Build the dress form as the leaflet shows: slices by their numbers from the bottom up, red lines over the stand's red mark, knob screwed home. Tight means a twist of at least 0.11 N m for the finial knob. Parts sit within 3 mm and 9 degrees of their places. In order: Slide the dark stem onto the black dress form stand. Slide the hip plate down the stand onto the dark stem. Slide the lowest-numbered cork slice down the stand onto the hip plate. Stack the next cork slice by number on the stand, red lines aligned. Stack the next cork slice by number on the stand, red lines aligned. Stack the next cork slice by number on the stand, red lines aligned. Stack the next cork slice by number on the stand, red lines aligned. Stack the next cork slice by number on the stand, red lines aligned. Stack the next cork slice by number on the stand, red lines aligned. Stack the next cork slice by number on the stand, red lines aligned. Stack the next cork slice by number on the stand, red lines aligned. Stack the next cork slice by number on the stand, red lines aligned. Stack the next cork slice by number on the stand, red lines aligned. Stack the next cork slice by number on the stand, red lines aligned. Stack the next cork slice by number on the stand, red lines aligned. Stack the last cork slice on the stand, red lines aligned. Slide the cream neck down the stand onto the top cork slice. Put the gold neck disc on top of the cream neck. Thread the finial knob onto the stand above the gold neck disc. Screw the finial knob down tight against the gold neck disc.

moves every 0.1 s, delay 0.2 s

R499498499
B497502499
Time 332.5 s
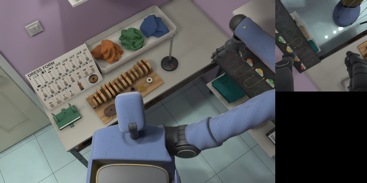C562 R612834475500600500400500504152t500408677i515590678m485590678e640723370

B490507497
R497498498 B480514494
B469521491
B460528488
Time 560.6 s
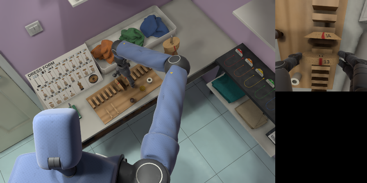C562 R456901485504600503440500580109t500430677i515561678m485563678e528768420

hold
R499498499
R499495499i500495500
R499490499
R499479499
R499466499501500501500
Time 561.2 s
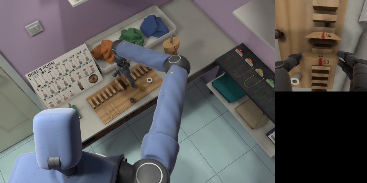C562 R456900485504600503440500580108t500430677i515560678m485562678e529767420

R504452502501503504500e522475498
R510444504501506507500e534470493
R519442507502509513500e549471486
R525446509503512518500e563481475
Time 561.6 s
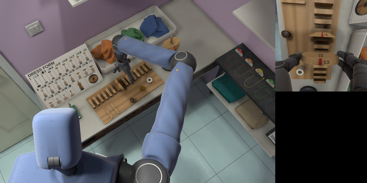C562 R457885485500600505442496581108t500430677i515560678m485562678e534761419

R530449511503515521500
R531453511504516523500
R532455512504516524500
R535455512505517525500e564513449
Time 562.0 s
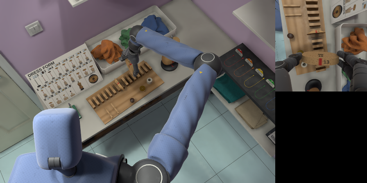C562 R469861490474596512464479591108t500430677i515560678m485562678e566752406

R537453513505518526500e560517445
R542452513506519529500e559521438
R547454514507520531500
R552457516507522532500
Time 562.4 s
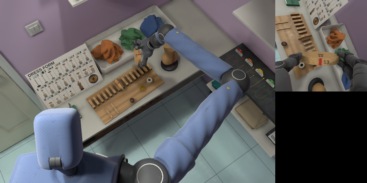C562 R483842497447580528497466594108t500430677i515560678m485562678e592757385

R555462518507523533500
R554470518508523533500e528540439
R552476517508522532500e519541446
R548484516508521531500e510543454
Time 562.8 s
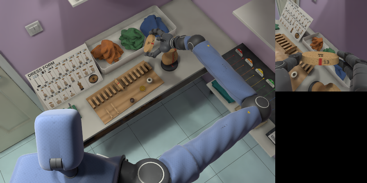C562 R505825505431550552541468585108t500430677i515559678m485562678e608770360

R545494516508520529500
R542503515507519528500
R538512513506518525500
R532519510506516521500
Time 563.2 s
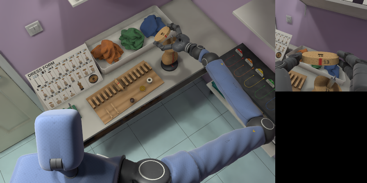C562 R524820513435518574572486568108t500430677i515559678m485562678e611786345

R521519506505511514500
R510514503503506508500
R503506501
R500502499501502501500
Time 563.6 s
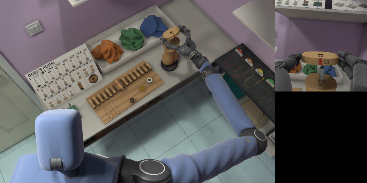C562 R534826517444502583583499556108t500430677i515559678m485562678e607798340

R499499499
hold
hold
hold
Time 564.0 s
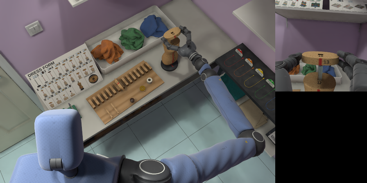C562 R534827517446500584584500554108t500430677i515559678m485562678e606801339

R499499500e500498503
R499501501
R500501501
R500503500
R500503500
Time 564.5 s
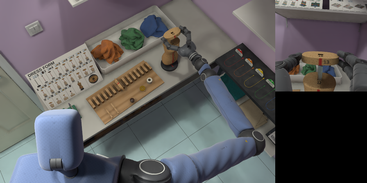C562 R534828518446500584584500554108t500430677i515559678m485562678e606801340

R499504500
R498504499
R498504499
R498504499
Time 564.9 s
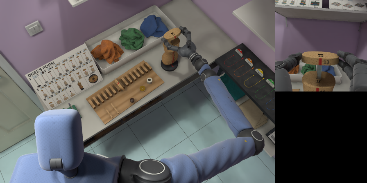C562 R535830518446500584584500554108t500430677i515559678m485562678e605802340

R498504499
R499504499
R499504499
R499504499
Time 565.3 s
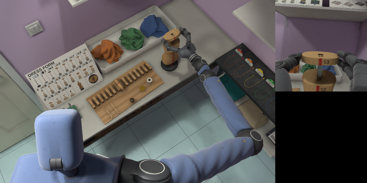C562 R534833518446500584584500554108t500430677i515559678m485562678e604803340

R499504498
R499504499
R498503499
R498501499
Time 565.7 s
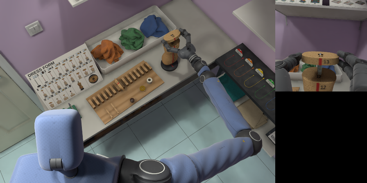C562 R535835518446500584584500554108t500430677i515559678m485562678e604804340

hold
hold
hold
hold
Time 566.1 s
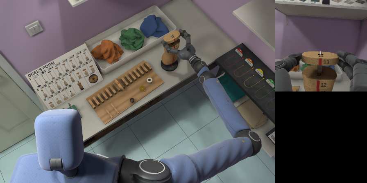C562 R535836518446500584584500554108t500430677i515559678m485562678e603804340

R499501499
R499504499
R498510499
R498513500
R498514500e494505504
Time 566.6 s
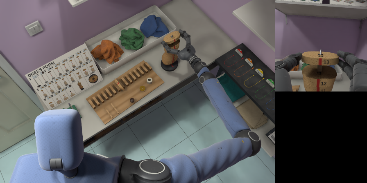C562 R535838518446500584584500554108t500430677i515559678m485562678e603805340

R499511499
R499507499
R499504499
R499501499
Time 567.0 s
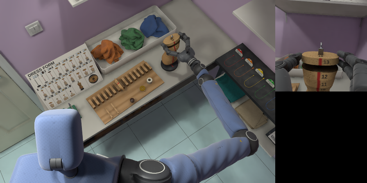C562 R535844518446500584584500554108t500430677i515559678m485562678e601807341

hold
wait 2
R499499498t500504500i500498500m500496500
R500499497t500499500i500500501m500499500
R501499496t500499500i500502500m500502500
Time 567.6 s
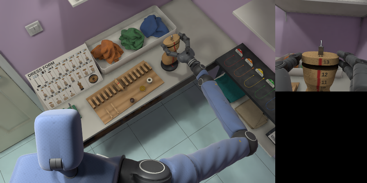C562 R535845518446500584584500554108t500430677i515559678m485562678e601808341

R501499496t500497500i500503500m500503500
R501499496t500497500i500504500m500504500
R501498496t500496500i500509500m500506500
R503495491t500501500
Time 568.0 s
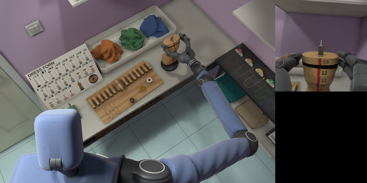C562 R535845517446500584584500554113t500428677i515562678m485565678e601808340

R506493484500500499500i500505500m500503500
R507491473499500495500t500503500
R505490463498499490500e525475474
R495492456497497482500e530463473
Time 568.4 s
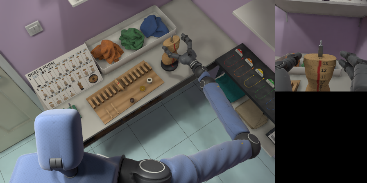C562 R538844512446501584584499554119t500428677i515570678m485570678e606805334

R482496454496496474500e528458478
R466504458494493467500
R453512465492490464500
R444519473492488464500
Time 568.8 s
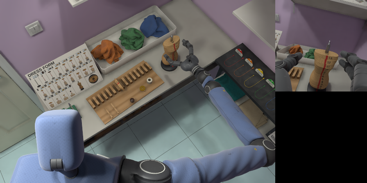C562 R536842497446516583581481556119t500429677i515570678m485570678e615793326

R440522479492486466500e494486537
R437524483491485468500e487490549
R437524485490483469500e479493559
R436525488489481471500e470496568
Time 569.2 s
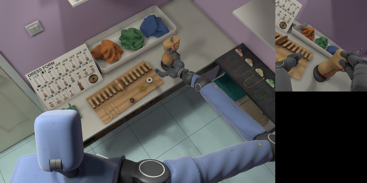C562 R516851484451548573554452569119t500429677i515570678m485570678e617784333

R437525491489481472500e462494576
R440525494489481475500e455493578
R444523497489481477500e449492576
R448522498489481480500e445491572
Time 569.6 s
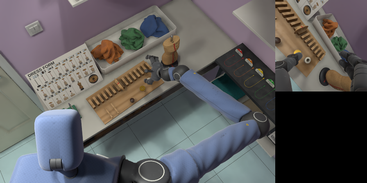C562 R491863477461574555513446583119t500429677i515570678m485570678e605783358

R449521497489481482500
R451521497488482483500
R453521498488482484500
R456524499488481485500e429493554
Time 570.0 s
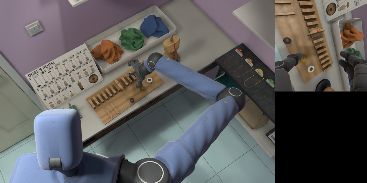C562 R470874475472589535475458587119t500429677i515570678m485570678e584780385

R460526499489482487500e430495546
R466526500490485489500
R475523499493489492500
R486517499496494496500
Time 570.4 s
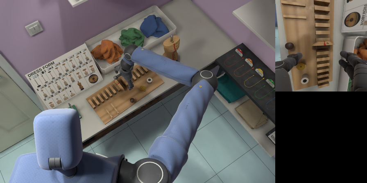C562 R453885474485598515446479581119t500429677i515570678m485570678e556778406

R495509499498497498500
R499503499
hold
hold
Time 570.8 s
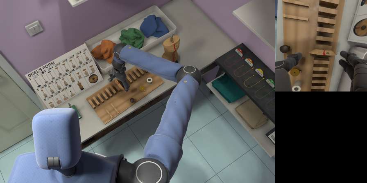C562 R446893473491599506435490576119t500429677i515570678m485570678e542779412

hold
hold
hold
R498502498t500507500i500494500m500493500
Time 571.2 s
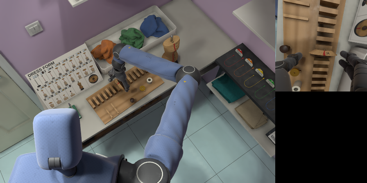C562 R446893473491599506435490576119t500429677i515570678m485570678e541779412

R497506497t500504500i500499500m500499500
R497513498t500506501i500495501m500495501
R498517499t500499500i500497500m500496500
R499516499t500506500i500496500
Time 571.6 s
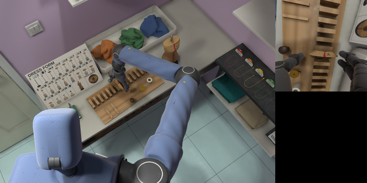C562 R446896473491599506436490576111t500433677i515567678m485567678e541781412

R499511499501500500500t500502500i500497500m500496500
R499506498t500503500i500496500m500496500
Rt500501500i500496500m500496500
R498499499t500502500i500496500
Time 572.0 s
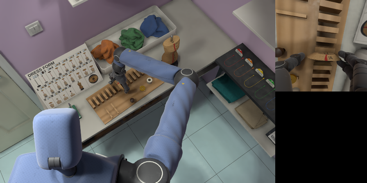C562 R446901473491599506436489576103t500436677i515562678m485562678e540784411

Rt500501500i500500499m500499500
Rt500508500i500493500m500492500
Rt500517500i500487500m500486500
Rt500516499i500487500m500485500
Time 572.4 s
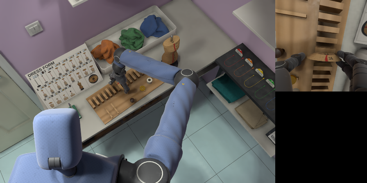C562 R446902473491599507436489576099t500438677i515560678m485560678e540784411

R499498499t500507500i500494500m500492500
R499498500t500502500i500497500m500500499
Rt500507499i500492499m500498499
Rm500498500
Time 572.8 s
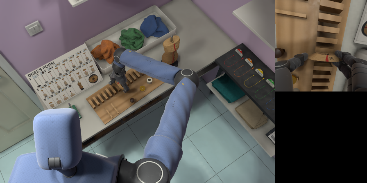C562 R446901473491599507436489576080t500447677i515552678m485548678e540784411

hold
Ri500492500
Rm500498500
hold
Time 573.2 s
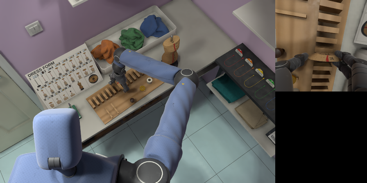C562 R446901473491599507436489576079t500448676i515552678m485548678e540784411

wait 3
R499496499
R499492499
R499484499e501491503
R499476499e504486503
R500464500500501501500e509481503
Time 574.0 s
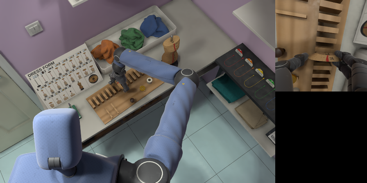C562 R446900473491599507436489576079t500448676i515552678m485548678e540784411

R503455501500502503500
R512448505501504506500
R520446508502507510500
R530446512502510514500
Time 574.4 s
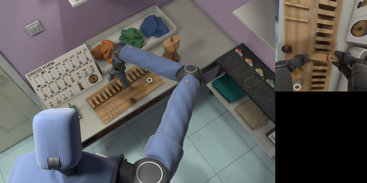C562 R447884473488599508437487577078t500449676i515551678m485547678e548774411

R536448514503513518500e560493465
R540450516504514520500e563497457
R540450516504515522500e560503452
R541452517504516524500e557509447
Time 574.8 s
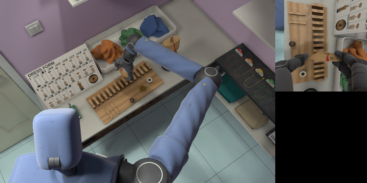C562 R459862479470594515454472585078t500449676i515551678m485547678e572770398

R543453518505517525500e553513443
R545457519506518527500e548519439
R546459520507520528500e542523437
R548462521507521529500e535526438
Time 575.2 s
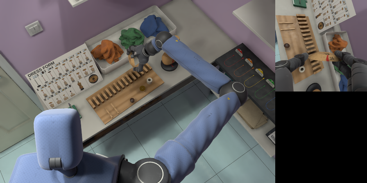C562 R476842487447579529486458590078t500449676i515551678m485547678e594774377

R549463521507521530500e528527441
R550467522507521530500
R550472522508521530500
R550482522508521531500
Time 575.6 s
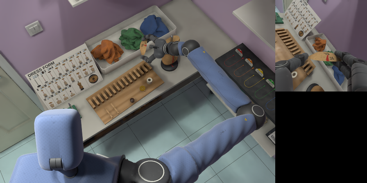C562 R496826497432552552530455584078t500449676i515551678m485547678e607783354

R550491522508521531500e498542461
R548504521508522529500e492542469
R543513518508521528500e484548475
R534521513507519525500
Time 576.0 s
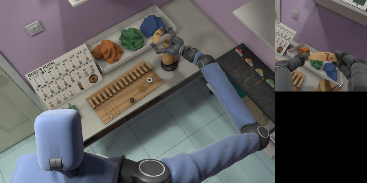C562 R516818508435519574568470567078t500449676i515551678m485547678e608797339

R525525509506516520500
R514522505504511514500
R506515502502506508500
R502506500
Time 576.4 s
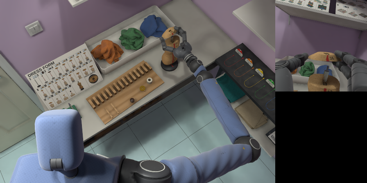C562 R529825514450497587586490549078t500449676i515551678m485547678e602811334

R500503499501502501500
hold
hold
hold
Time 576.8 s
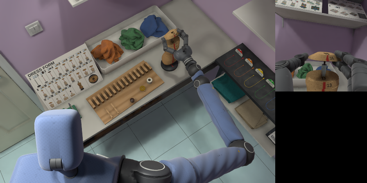C562 R532829515455492589589495545078t500449676i515551678m485547678e598817332

hold
R498499499502501500500
R497501499504503500500
R497503498504503501500
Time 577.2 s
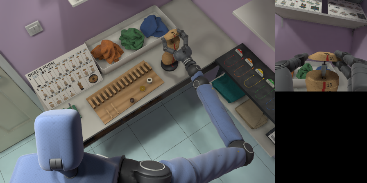C562 R531829515456491589590495544078t500449676i515551678m485547678e597818332

R497504498
R498503499501501500500
R498503499501501500500
R498503499
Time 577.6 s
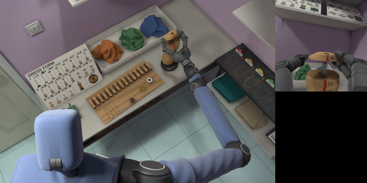C562 R531831515459488590591494541078t500449676i515551678m485547678e595822332

R498503499
R499503499
R499504499
R499504499
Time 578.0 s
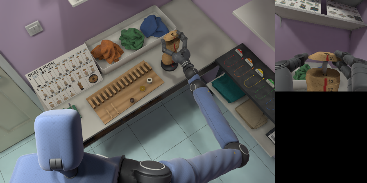C562 R531833515459487590591494540078t500449676i515551678m485547678e594823332

R499504499e499499503
R499504499
R499503499
R498504499
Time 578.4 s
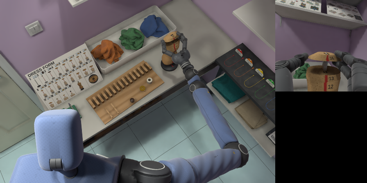C562 R531835515459487590591494540078t500449676i515551678m485547678e594823332

R498503499
hold
hold
hold
